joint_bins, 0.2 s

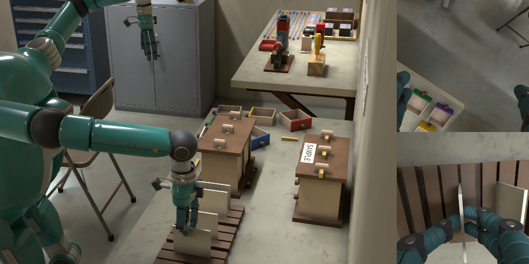R joints 98 58 -98 48 115 -79 -73, 605 -386 100, 1 4 -100, 18 98 4, 0, tips 0 -10 146, 12 7 147, -12 8 147. L joints 109 108 -81 103 111 -103 -46, 352 465 284, 1 0 -100, -41 91 0, 126, tips 0 75 145, 12 -74 147, -12 -74 147. Torso joints 478. Base. Camera 763 -1442 885, -10 89 -44, 99 11 -2

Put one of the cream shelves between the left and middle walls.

128 128 128 129 128 128 128 0 128 142 118 128 117 121 128 117 121 128 128 128 128 128 128 128 255 128 128 128 128 128 128 128 128 128 128 128 128 128
